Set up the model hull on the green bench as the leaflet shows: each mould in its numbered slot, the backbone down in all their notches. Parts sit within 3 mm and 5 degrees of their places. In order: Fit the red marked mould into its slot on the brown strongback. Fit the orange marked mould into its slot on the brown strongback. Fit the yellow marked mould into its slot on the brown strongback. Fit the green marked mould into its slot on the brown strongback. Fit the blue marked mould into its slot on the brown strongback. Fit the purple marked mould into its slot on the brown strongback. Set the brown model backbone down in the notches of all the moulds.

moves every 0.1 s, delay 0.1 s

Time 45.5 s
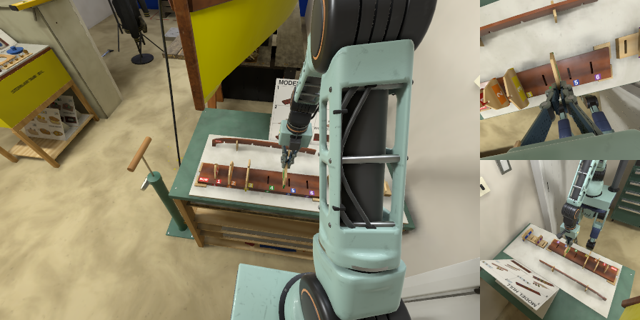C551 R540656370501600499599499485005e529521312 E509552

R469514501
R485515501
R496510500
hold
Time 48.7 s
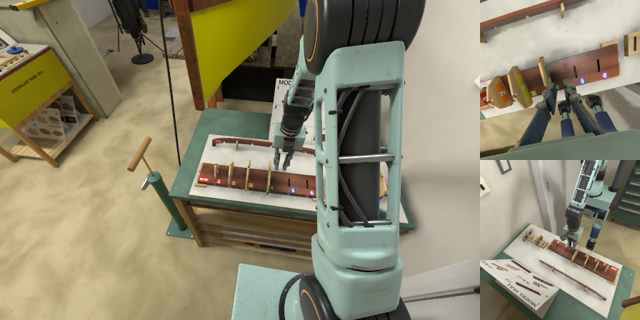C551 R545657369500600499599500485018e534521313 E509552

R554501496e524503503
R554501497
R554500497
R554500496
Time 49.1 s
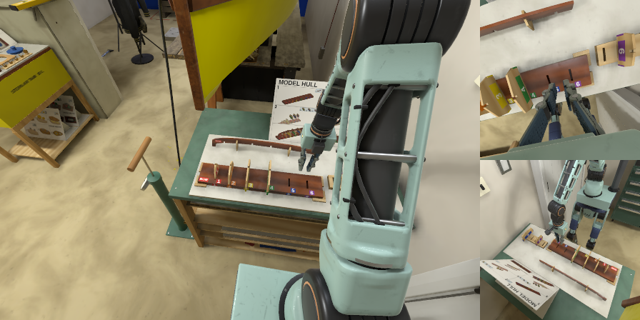C551 R566657368500600499599500485018e543522314 E509552

R554500496
R554500497
R553501497
R553501496
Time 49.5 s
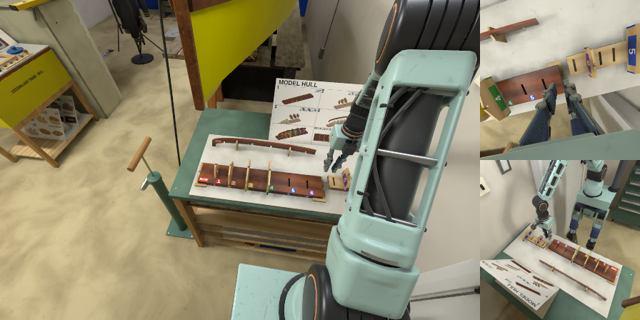C551 R592657366499600499599501485018e558526315 E509552

R554500496
R554500497
R554501497
R554501497
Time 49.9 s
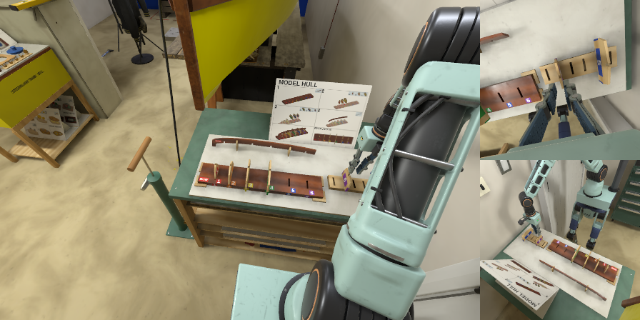C551 R616657364499600499599501485018e572532316 E509552

R551501497
R546501497
R534504498
R521506499
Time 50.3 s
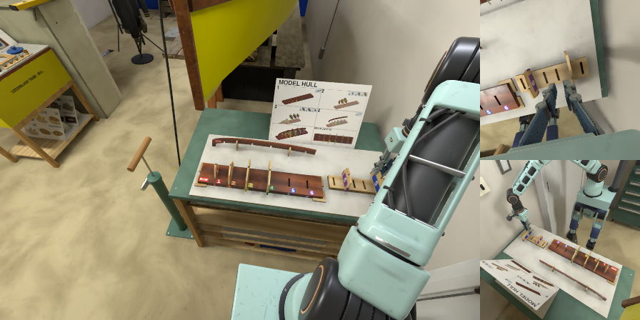C551 R637658363499600499599501485018e583540315 E509552

R509505500
R503502500
hold
hold
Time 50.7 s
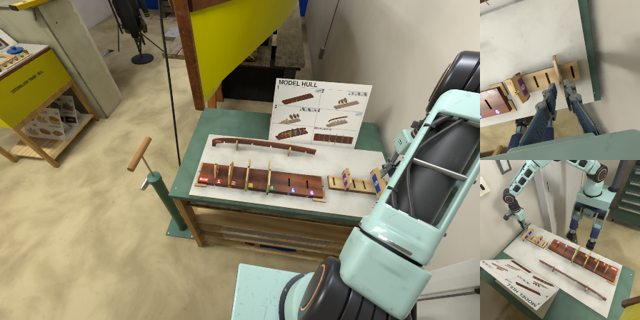C551 R641660362499600499599500485018e584542316 E509552

R500506500
R500513500
R500519500
R500520501
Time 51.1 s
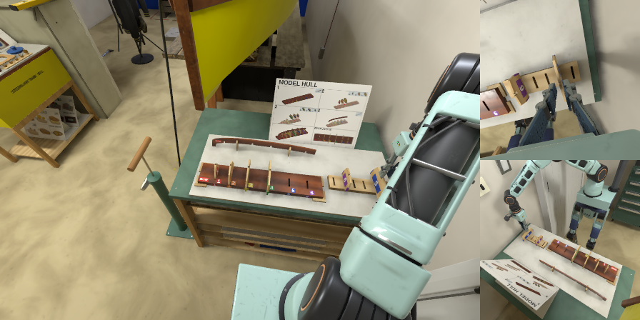C551 R641663362500600499599500485018e585543316 E509552

R500519500e500510507
R500515500e499508506
R500509500e500504502
R501503500500500499500
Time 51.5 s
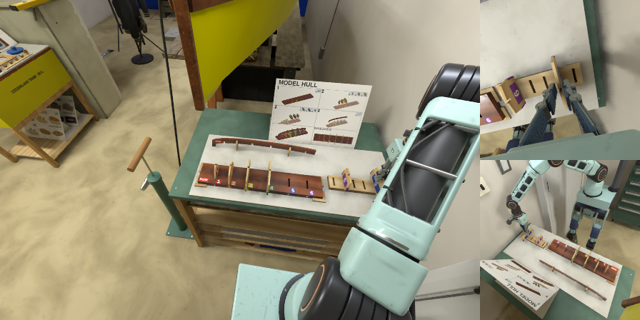C551 R641671362500600499599500485018e586549319 E509552

hold
R500500500500500500482
hold
hold
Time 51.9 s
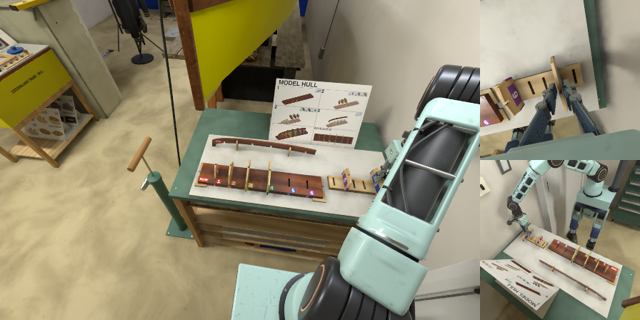C551 R641671363500600499599500485014e586549319 E509552

hold
hold
hold
hold
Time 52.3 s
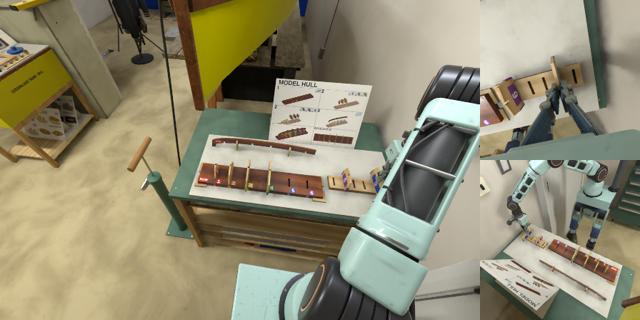C551 R641672363500600499599500485005e586549319 E509552

hold
R499492500
R499483500
R494472500
R486467500
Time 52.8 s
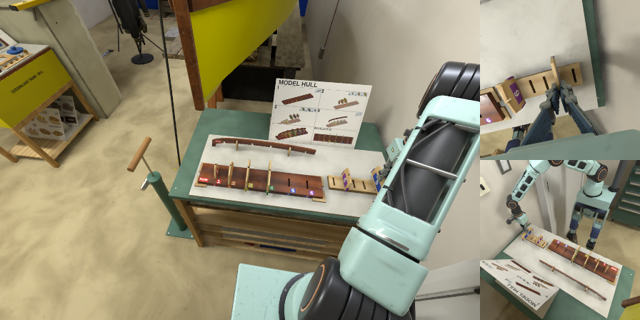C551 R641668362500600499599499485005e585546318 E509552

R473468501
R461475502
R454480503
R452483503
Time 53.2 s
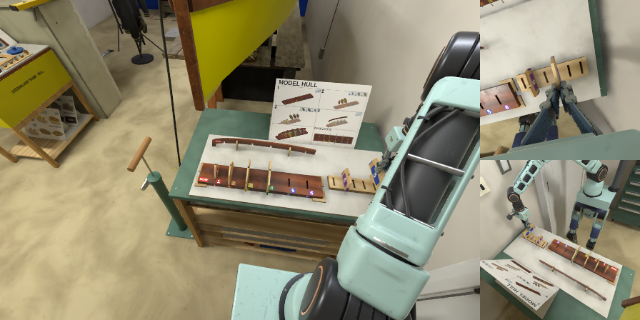C551 R627654363501600500599499485005e572531314 E509552

R452487502
R452492502
R452499502
R450505502
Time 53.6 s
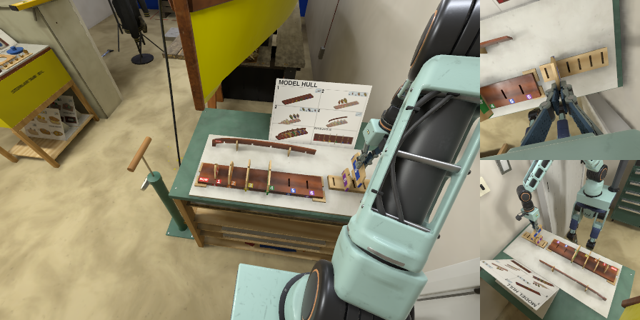C551 R606649364501600500599499485005e560523312 E509552

R449508502
R450508503
R450509503
R450508502
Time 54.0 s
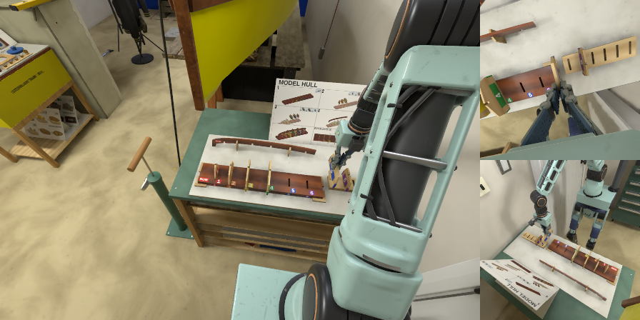C551 R584653365501600499599499485005e550521312 E509552

R450508502
R450509502
R453512502500500501500
R459514502
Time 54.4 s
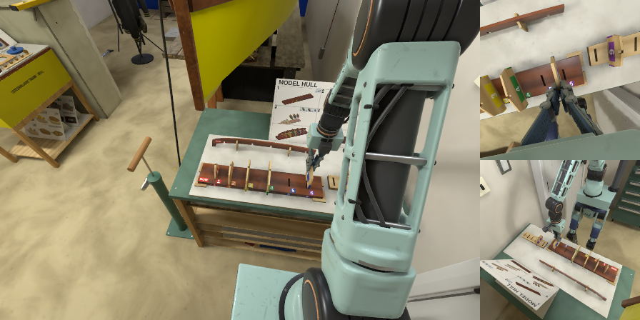C551 R565656366501600499599499485005e542520312 E509552

R474515501
R487514501
R495509500
hold
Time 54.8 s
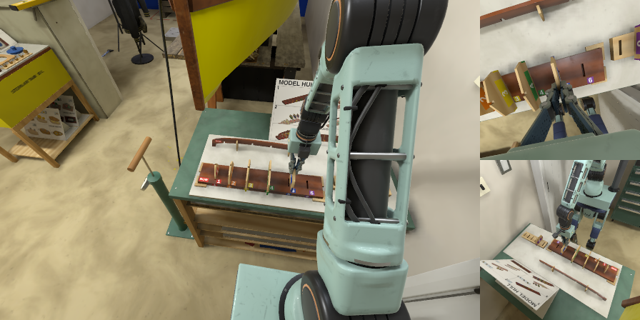C551 R553662367500600499599500485005e537523315 E509552

R501500500
hold
hold
hold
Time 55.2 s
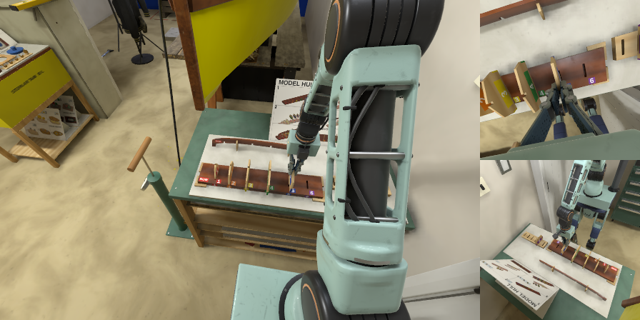C551 R553663367500600499599500485005e537523316 E509552

R500504500e496503503
R500509500
R500511501
R501510501
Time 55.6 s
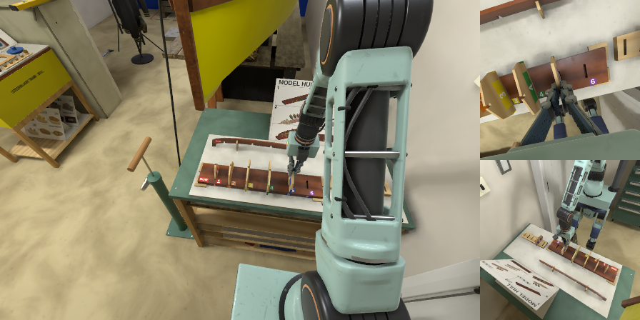C551 R553666367500600499599500485005e537525318 E509552

R501511500
R500513500
R500509500
hold
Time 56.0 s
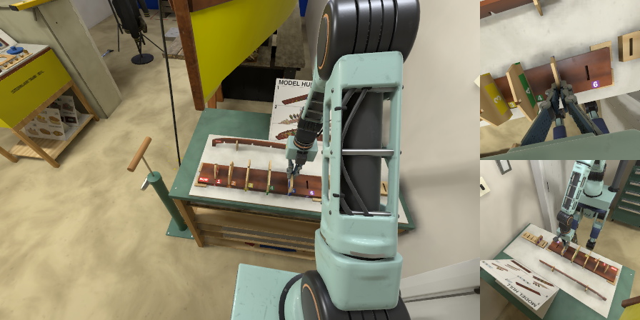C551 R553670367500600499599500485005e537528320 E509552

hold
R500502500500500500512
hold
hold
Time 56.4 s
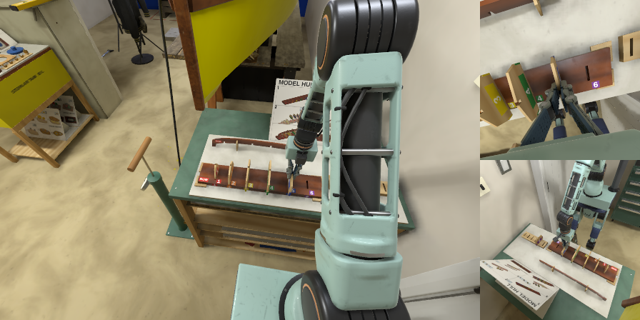C551 R553671367500600499599500485015e537528321 E509552

hold
hold
hold
R500492500
R501483500
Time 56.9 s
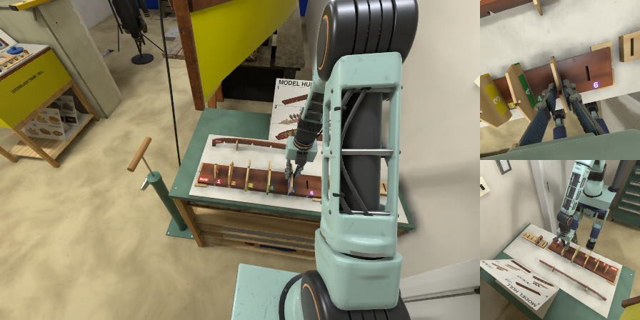C551 R553671367500600499599500485018e537528321 E509552

R505475500
R511473499
R524480500
R537490501
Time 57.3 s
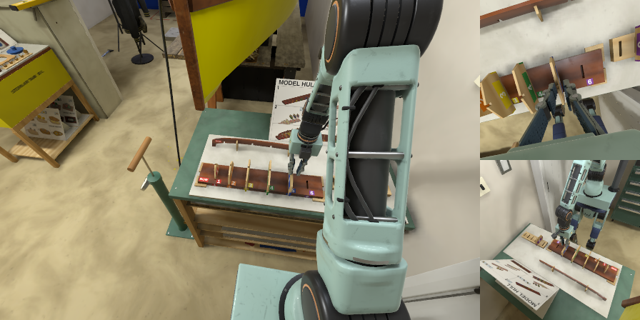C551 R556660367500600500599500485018e539522314 E509552

R546498501500500500500
R550501500
R551501500
R550501500
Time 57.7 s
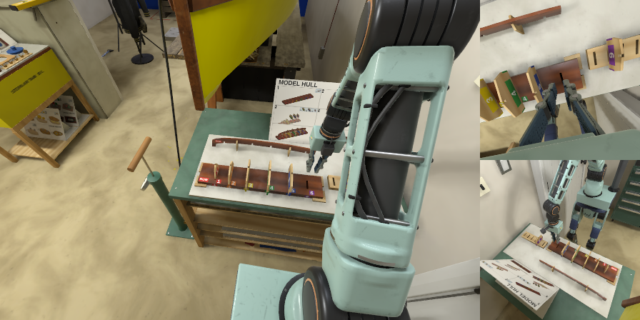C551 R576659367500600499599500485018e551524315 E509552

R550502500
R550502500500500499500
R548502500
R543502501
